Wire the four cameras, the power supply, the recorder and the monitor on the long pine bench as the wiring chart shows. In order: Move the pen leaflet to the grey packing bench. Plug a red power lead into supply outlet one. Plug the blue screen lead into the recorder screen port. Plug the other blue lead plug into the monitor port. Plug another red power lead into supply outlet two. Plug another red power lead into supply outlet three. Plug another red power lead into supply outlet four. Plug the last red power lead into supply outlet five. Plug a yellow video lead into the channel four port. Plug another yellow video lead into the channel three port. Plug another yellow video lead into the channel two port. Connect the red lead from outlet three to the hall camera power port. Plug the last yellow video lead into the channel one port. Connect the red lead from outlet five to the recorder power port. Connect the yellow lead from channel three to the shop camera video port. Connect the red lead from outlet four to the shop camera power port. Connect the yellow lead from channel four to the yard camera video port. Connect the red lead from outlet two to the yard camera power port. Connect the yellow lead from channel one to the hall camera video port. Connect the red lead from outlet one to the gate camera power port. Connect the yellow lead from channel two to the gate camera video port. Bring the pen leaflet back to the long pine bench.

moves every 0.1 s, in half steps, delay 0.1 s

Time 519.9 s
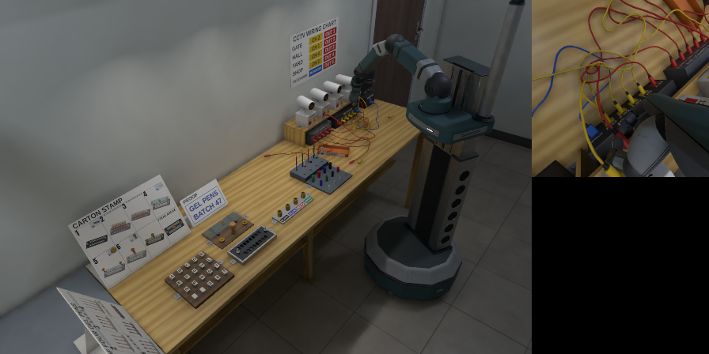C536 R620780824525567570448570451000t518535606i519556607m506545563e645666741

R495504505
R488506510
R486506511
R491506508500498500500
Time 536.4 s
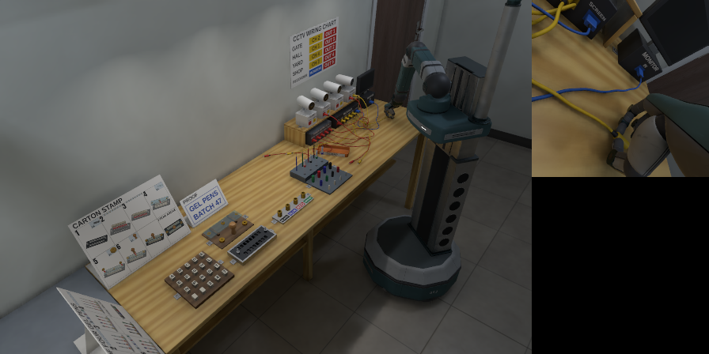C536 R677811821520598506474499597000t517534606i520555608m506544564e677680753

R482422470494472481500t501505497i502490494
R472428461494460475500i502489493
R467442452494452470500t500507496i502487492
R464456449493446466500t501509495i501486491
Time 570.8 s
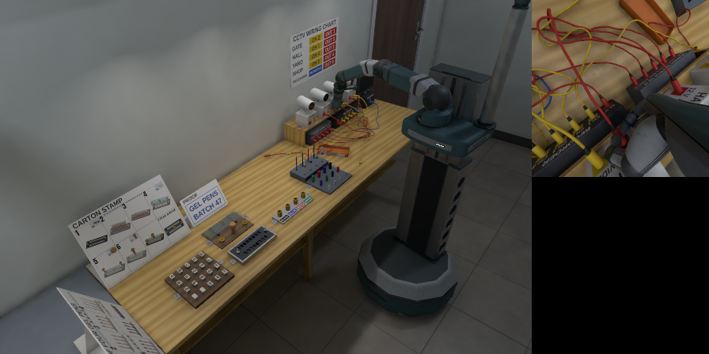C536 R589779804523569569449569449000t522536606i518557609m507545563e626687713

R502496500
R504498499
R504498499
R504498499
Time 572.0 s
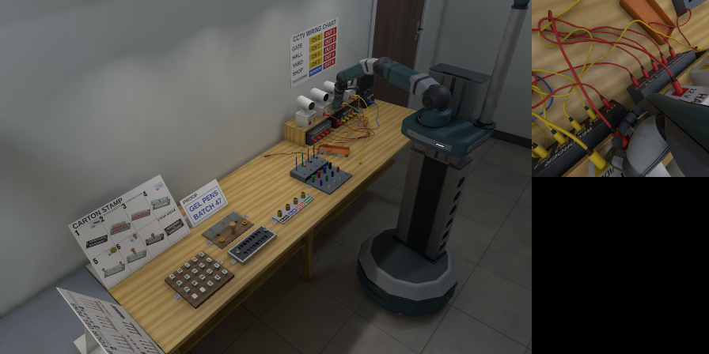C536 R590779803523568570448569449002t519535606i518559610m507545563e627684713

Rt498493499i499509498m500499506
Rt498496500i499505499m500500507
Ri500500499m500500506
Ri500499500m500500505
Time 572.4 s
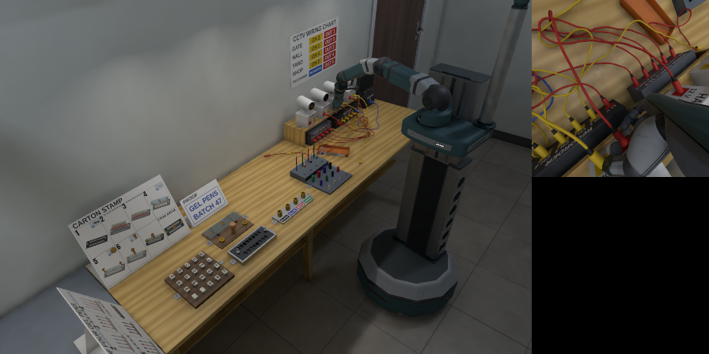C536 R590779803523568570448569449014t518527606i517569608m507544569e627684713

R501498496i500499500m499499504
R503488484
R505476468
R519464444500504502500
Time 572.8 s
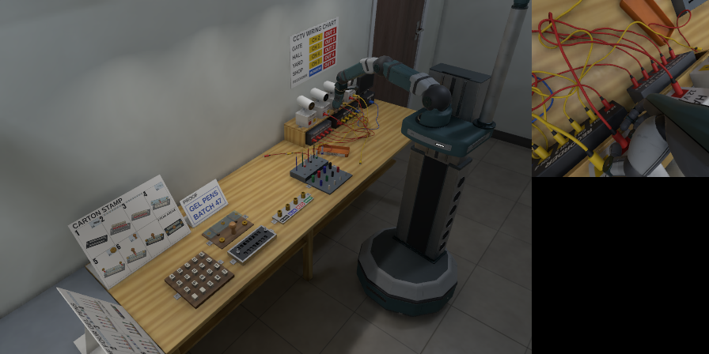C536 R591778802523568570448569449014t517527607i517568608m506543574e627681712

R535462423501510504500
R533480410501522508500
R522502404500532514500
R513516405501538518500
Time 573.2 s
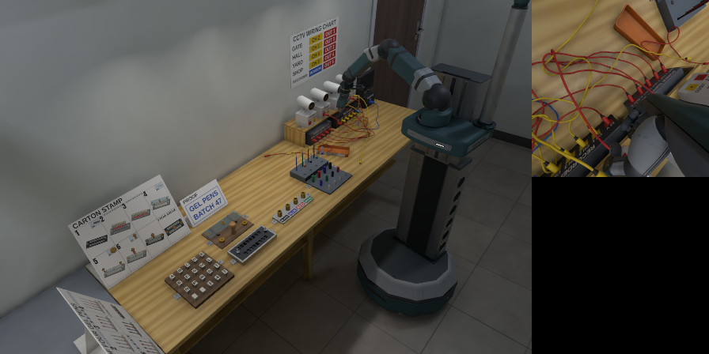C536 R597772787526568569442567455014t517527607i517568608m506543574e629659706

R510518404501540520500
R509520404499540520500
R508520404498538522500
R505522406498538522500
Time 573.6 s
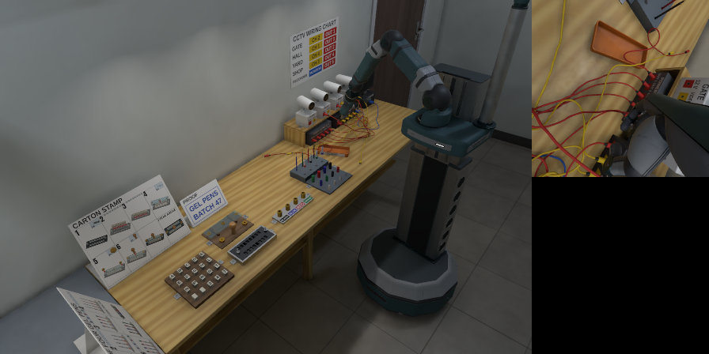C536 R600775766534572560422557475014t517527607i517568608m506543574e629648700

R507522406496538524500
R505522406496538524500
R505522406496536526500
R505524406496536526500
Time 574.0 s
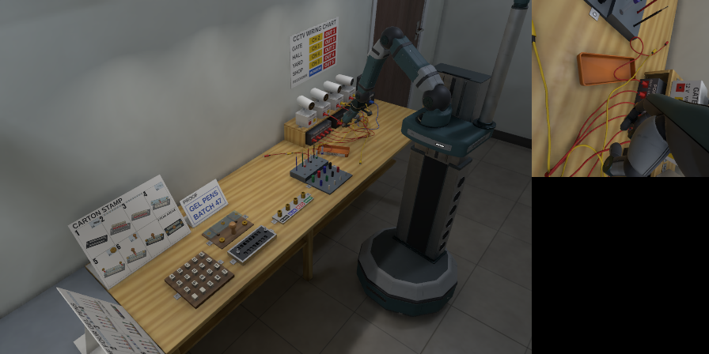C536 R602780745536580548409542499014t517527607i517568608m506543574e627643695

R505524406494534527500
R506524404494532527500
R506524404491532529500
R506526404491532531500
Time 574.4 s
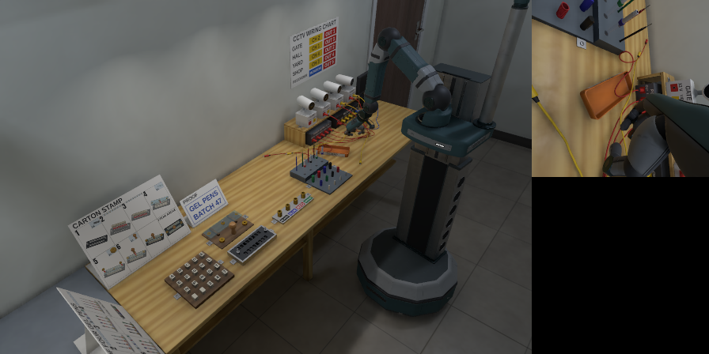C536 R603786724530588536405523522014t517527607i517568608m506543574e622644693

R505526406489528531500
R504524414490524527500
R502520427490520525500
R502514448491514517500
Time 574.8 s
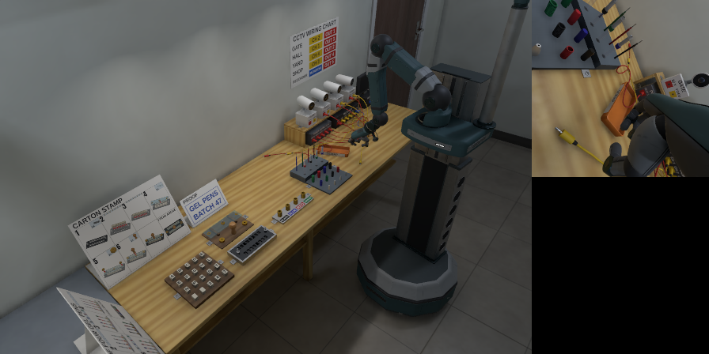C536 R604791703516596524409505542014t517527607i517568608m506543574e615651692

R501510468494508509500
R499504484
R499502494500500502500
hold
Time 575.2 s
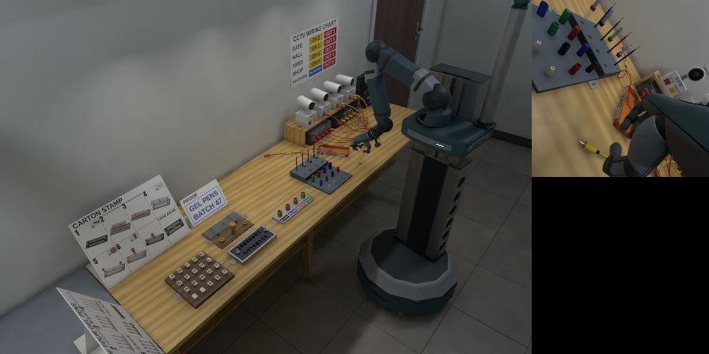C536 R605794695509598519412499548014t517527607i517568608m506543574e610656691

hold
hold
hold
R500500502
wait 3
R501514504500502500500
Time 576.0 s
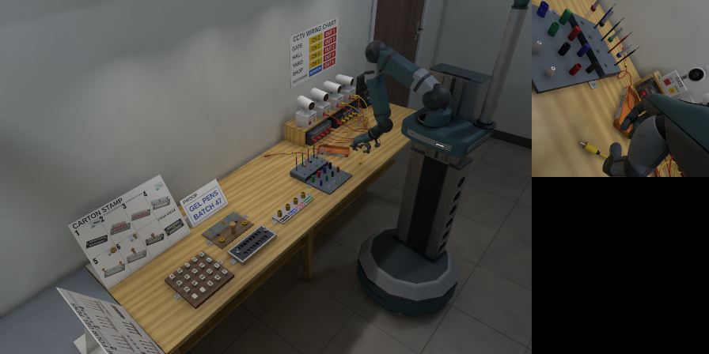C536 R604794695509598519412499548014t517527607i517568608m506543574e610657691

R505532509500504500500
R506556511500504500500
R508572511500504500500
R507566507
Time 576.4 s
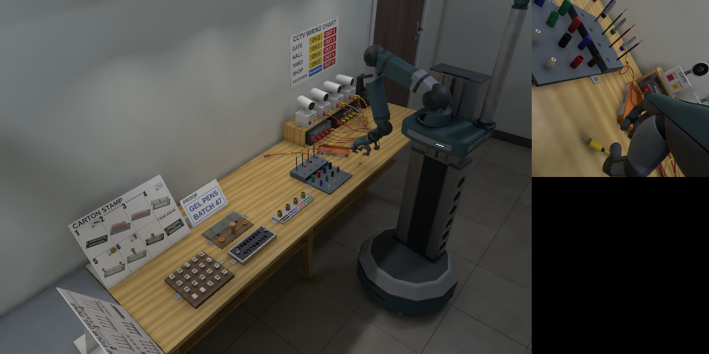C536 R605803697510598519413499550014t517527607i517568608m506543574e608669696

R503546505
R502528500
R500516500
R500508500
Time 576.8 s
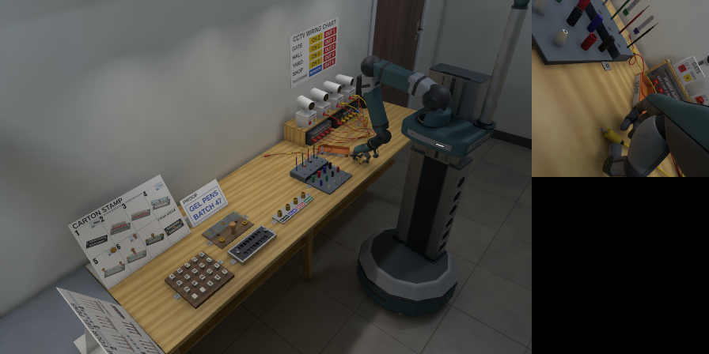C536 R606812698510598519414499551014t517527607i517568608m506543574e608676697

R500504500
hold
hold
Rt500505500i500495501
hold
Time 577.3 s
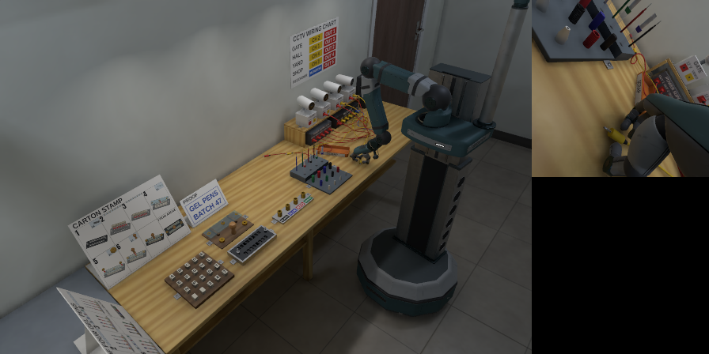C536 R606813698510598519414499551013t517527607i517567607m506543574e607677698

R500502500500500500500
Ri500495500
Ri500495500
Rt500497500i501495500
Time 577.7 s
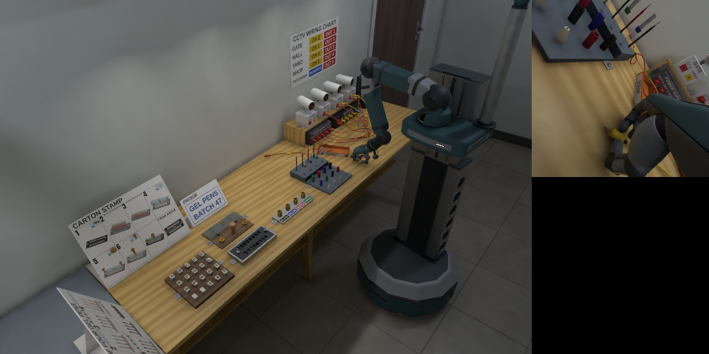C536 R606813698510598519414499551006t517532607i518562608m506543574e607677697

Rt500496500i501495500
Ri500495500
Ri500495501
Ri500496501
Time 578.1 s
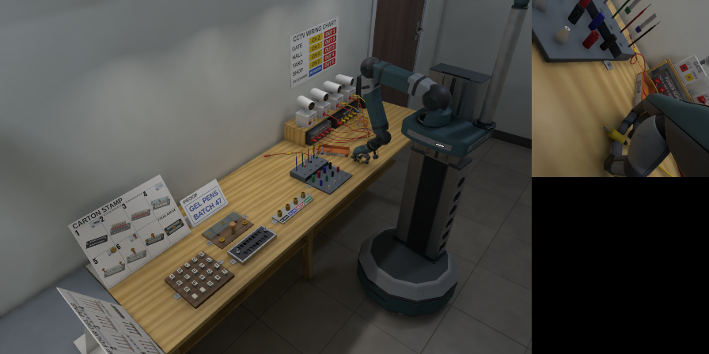C536 R606813698510598519414499551006t517529607i519557607m506543574e607677697

Ri500495500
Rt500501500i500499500
Rt500504499i500498499m500501499
Rt501506498i501497498m501500497
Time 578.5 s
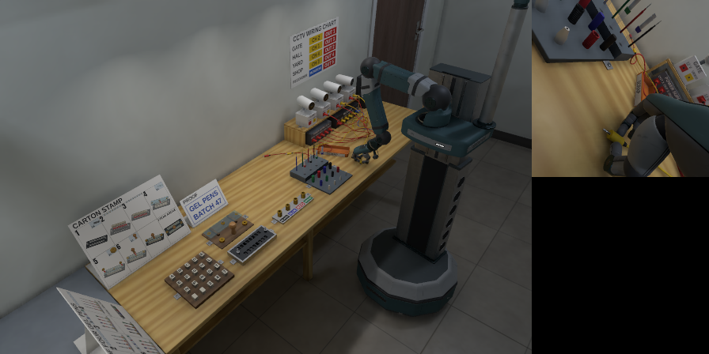C536 R606813698510598519414499551005t517529607i519554608m506543574e607677697

Rt501506497i501495497
Rt500505498m500500497
Ri501494497m500500497
Rm500500497
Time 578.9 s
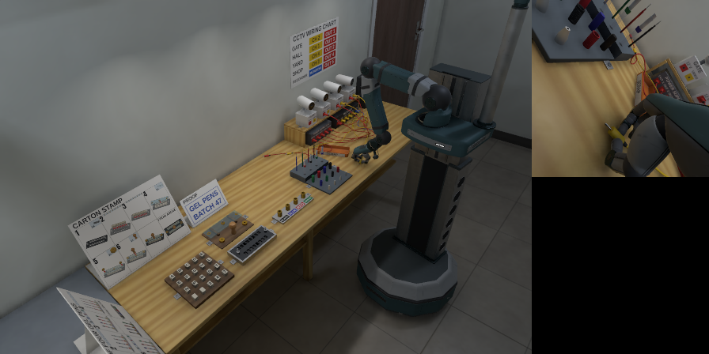C536 R606813698510598519414499551001t519533606i519555608m506543570e607677697

Rm500500497
Rt499507496i502489494m500500497
Rt500512493i503484490m500500497
R502492502500502500500t500512493m500500497
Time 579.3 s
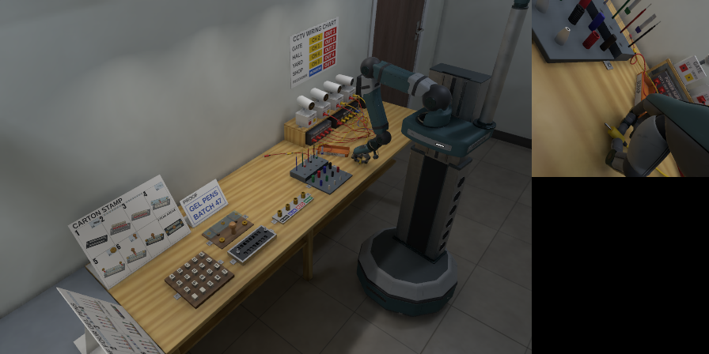C536 R606813698510598519414499551000t518534606i520555608m507543567e607677697

R502476502498502500500t501513493i502483490m500501498
R502452511493510503500t501511495i502484490m500501498
R505428521487524506500t500507497i502488493m500501498
R507424534482536509500t500504498i502490494m500501498
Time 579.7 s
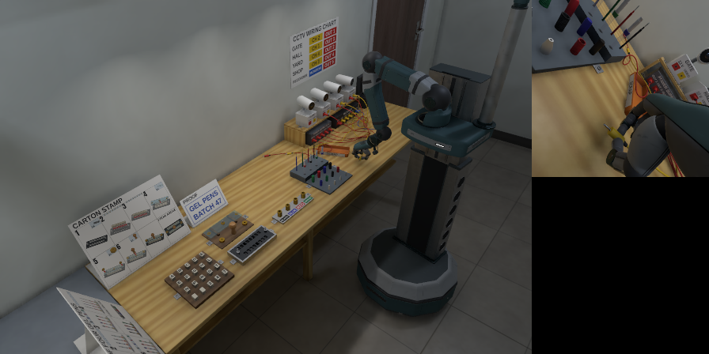C536 R606805699509598515417499556000t518534606i519554609m507544564e609671697

R509434544476546510500t500505497i502489493
R510448552474552512500t500504497i502490493
R509460556473556514500
R509466558473556514500
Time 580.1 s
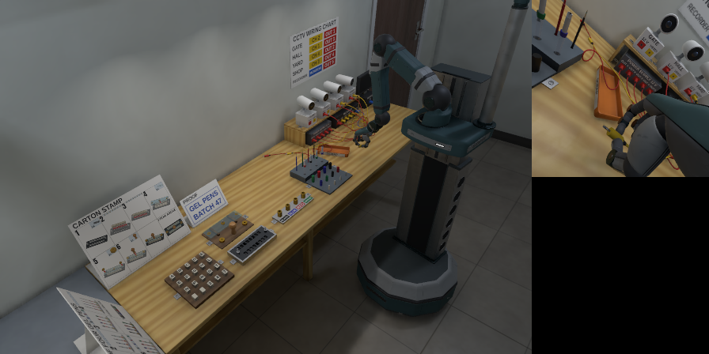C536 R607792708502600495442505581001t518534607i522554609m507545562e620651696

R508468560473556514500
R506470562476556512500t501506497i497489493
R506472566478556513500t501504497i497490493
R503474567478556513500
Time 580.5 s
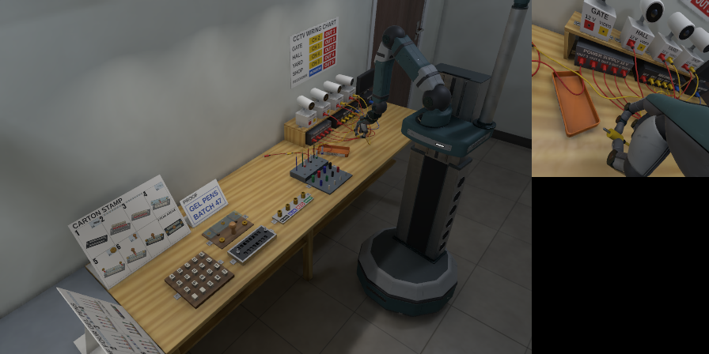C536 R607785720485596478479519596001t517534607i522554609m507545562e629643696

R501476569478554513500t502505497
R498476573480554511500t501507496i502488492
R496476574480554511500t501509495i503486490
R494478576480552509500t500510494i503485489
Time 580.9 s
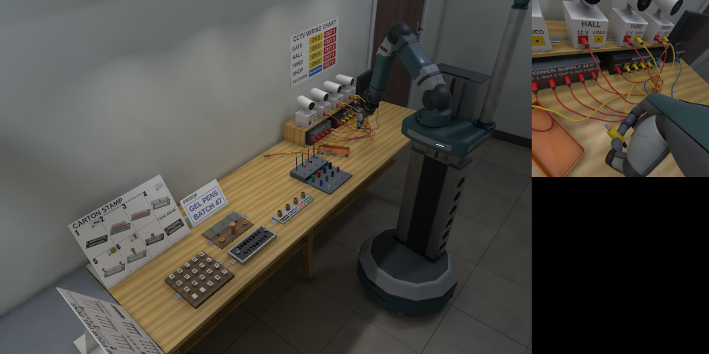C536 R605779737464589472521537590001t519534607i519554609m507545562e635640697

R489480577480552509500t501512493i504484488
R483484580483550507500t500513493i504483487
R472490583483548507500
R456500584485540506500
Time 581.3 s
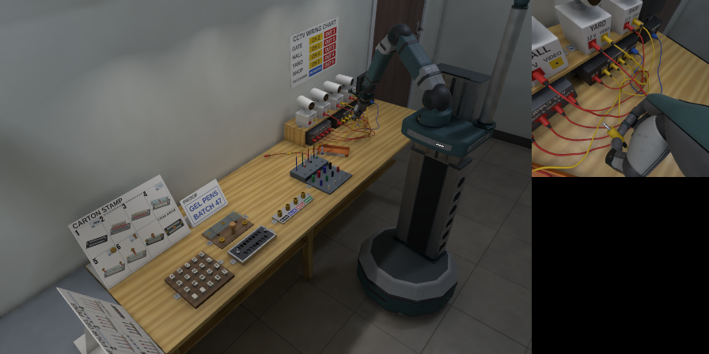C536 R601775752450583476547549573001t519534606i519554609m507545562e636642700

R438512585489530504500
R428520580493518503500
R432520570496508501500
R445514554
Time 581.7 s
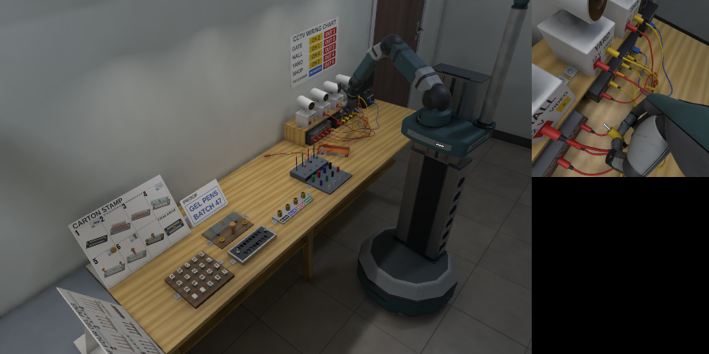C536 R587778770444580479559556558001t519534606i519554609m507545562e631655706

R462510534
R479506517
R493502507
Rt500511494i504484488
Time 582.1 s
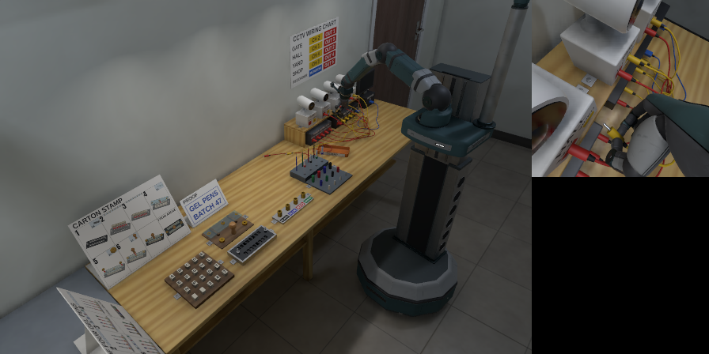C536 R580780777444580479559557558001t519534606i519554609m507545562e627665708

Rt499507497i503487491
Rt499504498i502489493
R494502501
R483506505500498500500
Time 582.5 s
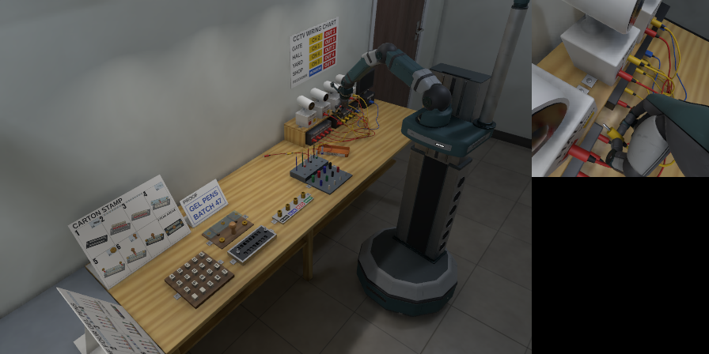C536 R580780777443580479559557558001t518533607i520554609m507545562e627666708

R478506509
R482502511
R488500510
R492500509
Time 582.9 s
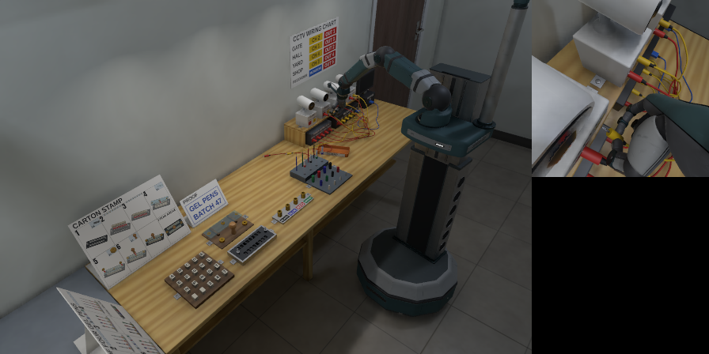C536 R576781779444580478558557558001t517533607i522554609m507545562e626669709

R495500507
hold
hold
hold
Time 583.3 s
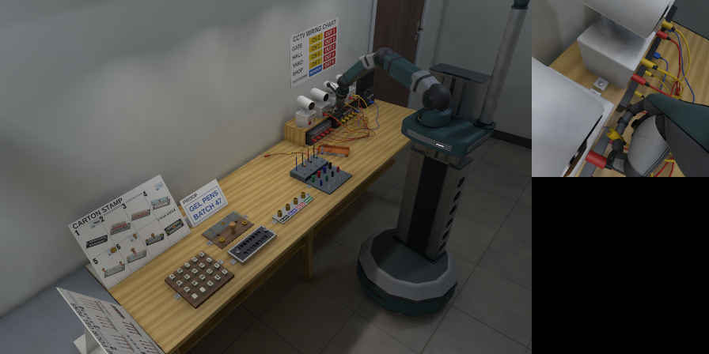C536 R575781780444580479558557558001t517533607i522554609m507545562e625671709

R502496502t501503498i499491493
R505490505t502502499i499492494
R505488507t501501499i499493495
R505490507
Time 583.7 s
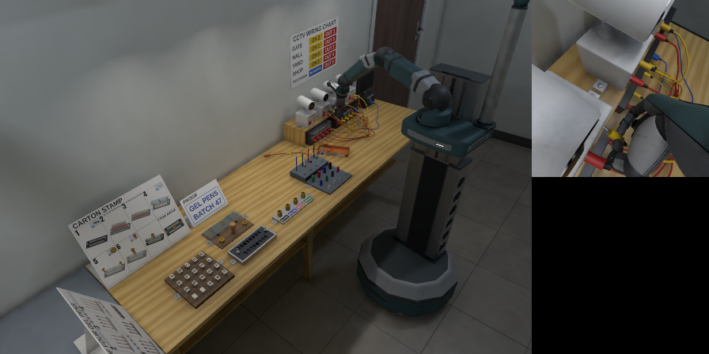C536 R576780780444580479558557558002t517533607i519555609m507545562e626671709

R501494506t501502498i501492494
Rt501503498i502491494
hold
Rt501504498
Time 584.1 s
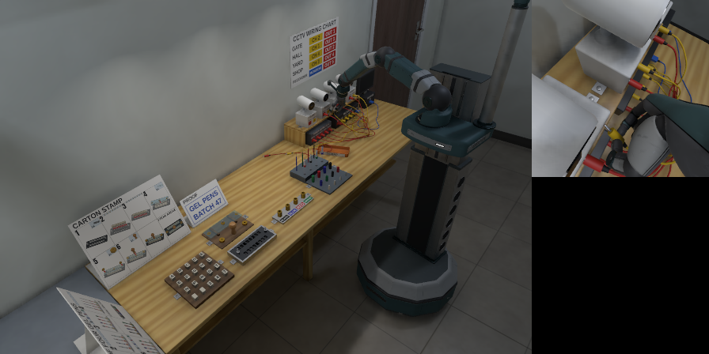C536 R576779781444580479558557558002t518533607i519554609m507545562e626670709

R500498500
R502500498500502500500
R505500495
R508500491t500503498
R508500491498498498500t499501498i501494496m500500501
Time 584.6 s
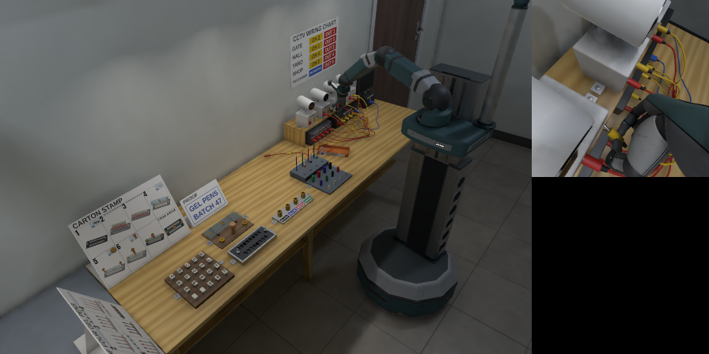C536 R577779781443580479559557558002t518533607i519554609m507545562e626669709

R501510494489492492500t499501499i501495497m500500502
R495520495484486489500m500499503
R494516497487488492500i501494497m500499503
hold
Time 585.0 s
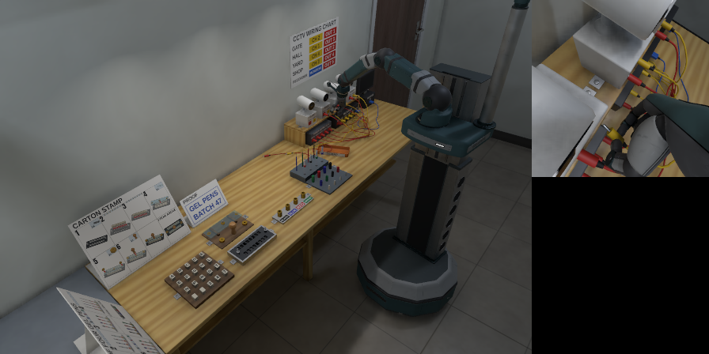C536 R578781779448581471558558557002t518532607i519554609m507545564e626673710

hold
hold
hold
R498500502t499502498i501493496m500500501
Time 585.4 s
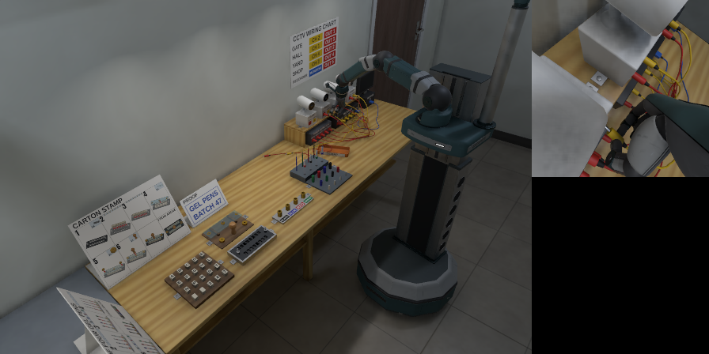C536 R577782779450581468558558557002t518532608i519554609m507544566e625676710

R495500503t500505497i502491494
R493500505t500506496i502490493m500501499
R493500507m500501498
hold
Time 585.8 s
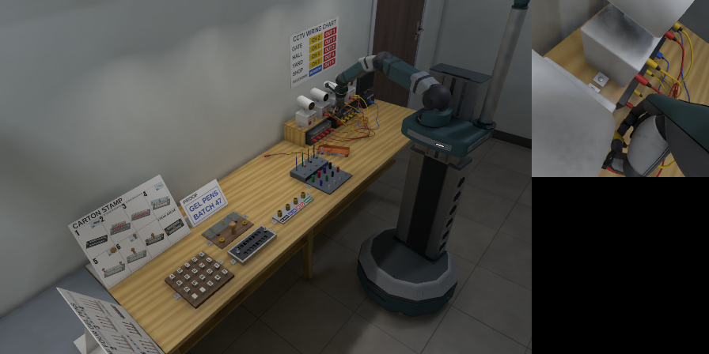C536 R576782779450581468558558557001t518533607i520554609m507544566e625677710

Rm500500498
R498496502t500506497i498489493
Rt500508496i498487491
Rt501509495i499487491
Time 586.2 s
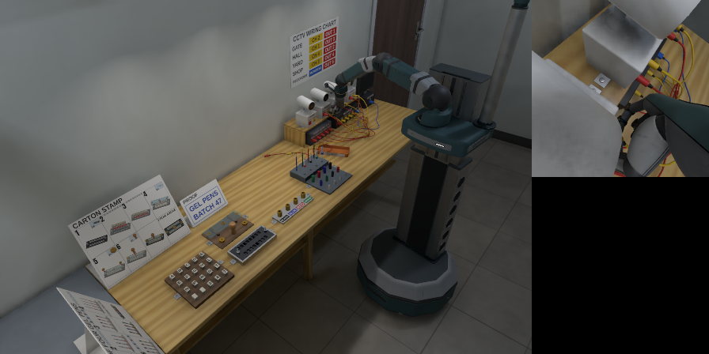C536 R576782780450581468558558557001t518534607i522554609m507545563e625678711

R502496502506504503500t501507496i500488492m500500499
R504492503509508506500t501503498i501491494m500501499
R503490505511510508500t501501499i501493495
R503490505511508508500i499492495
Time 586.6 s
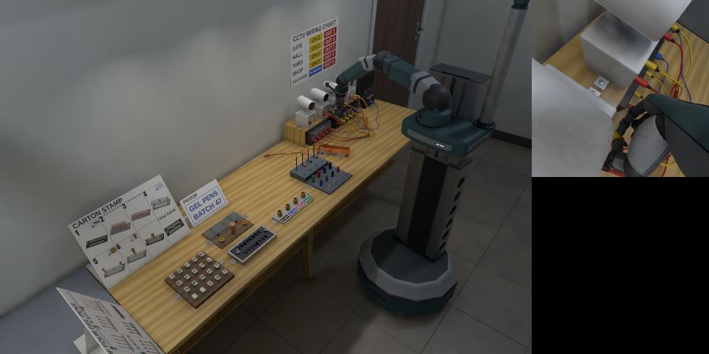C536 R576781780447580474558557557001t518534607i523554609m507545562e626673710

R499492504507504505500t500502498i497492494
R500496502t500501499i500493495
Ri501494496
Rm500499501
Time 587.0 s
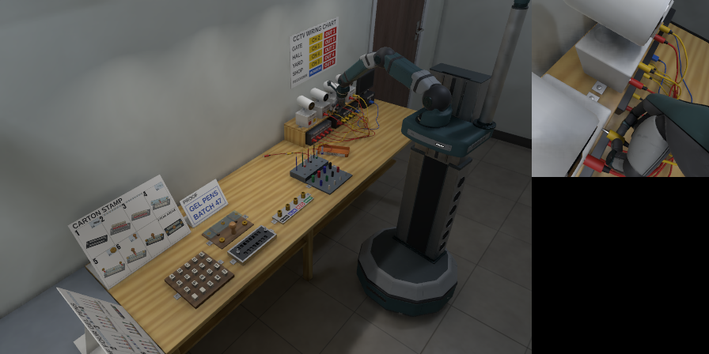C536 R576780781444580479558557558002t518533607i519554609m507546562e626671709

Rm500499502
Ri502493496
Rm500500502
R497500504t501504497i502491494
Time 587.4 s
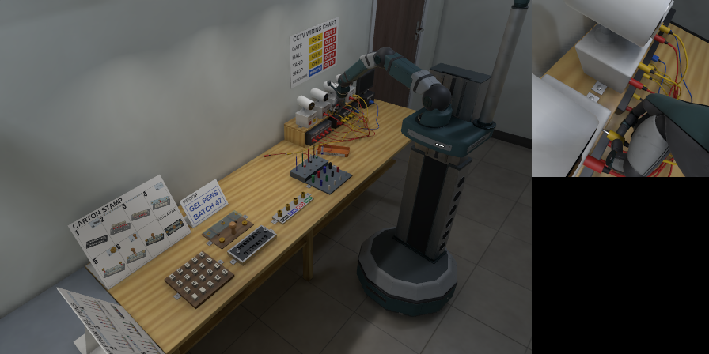C536 R576780781444580479558557558002t518533607i519554609m507545564e626671709

R493498505t501507496i501489492
R491498507t501509495i501487491m500500499
R490498509t502510495i502486490
R490498509t502512494i502484489m500500498
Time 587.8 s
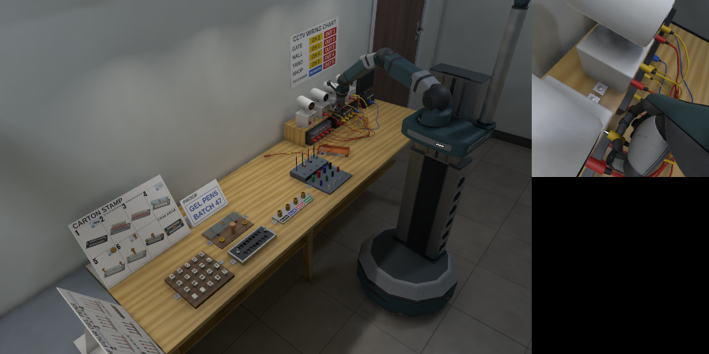C536 R576780782444580479558557558001t517533607i520554609m507545565e626672710

R491498509t503513492i503483487
Rt503515491i504482486
R490498509
hold
